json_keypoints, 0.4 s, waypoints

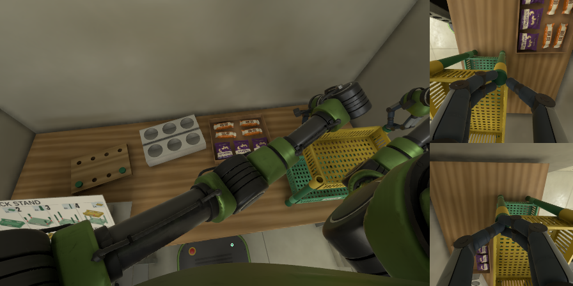R 427 -723 341, -3 -2 -100, -99 -10 3, 0, tips 0 -3 141, 12 3 142, -12 4 143. L 441 -392 342, -4 1 -100, 99 -11 -4, 14, tips 0 17 145, 12 -15 146, -12 -15 146. Base. Camera 97 -9 932, 50 -7 -86, -14 -99 0
{"right": {"points": [430.7, -720.5, 460.7, 437.1, -721.7, 340.5, 417.2, -723.7, 341.1], "thumb": [0.0, -3.2, 140.7], "index": [11.5, 3.5, 142.4], "middle": [-11.5, 4.3, 142.6]}, "left": {"points": [446.0, -392.5, 462.4, 458.4, -393.6, 341.8, 424.5, -389.9, 343.1], "thumb": [0.0, 16.5, 145.2], "index": [11.5, -14.6, 146.2], "middle": [-11.5, -14.9, 146.2]}, "base": [0.0, 0.0, 0.000]}

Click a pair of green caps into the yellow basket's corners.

{"right": {"points": [429.2, -722.7, 440.9, 458.0, -719.1, 319.8, 391.9, -725.6, 322.1], "thumb": [0.0, -34.2, 145.5], "index": [11.5, 32.7, 146.9], "middle": [-11.5, 32.4, 146.7]}, "left": {"points": [452.6, -377.3, 482.9, 483.5, -377.7, 361.6, 412.3, -373.2, 364.4], "thumb": [0.0, 30.9, 145.2], "index": [11.5, -34.6, 147.3], "middle": [-11.5, -35.9, 147.8]}}
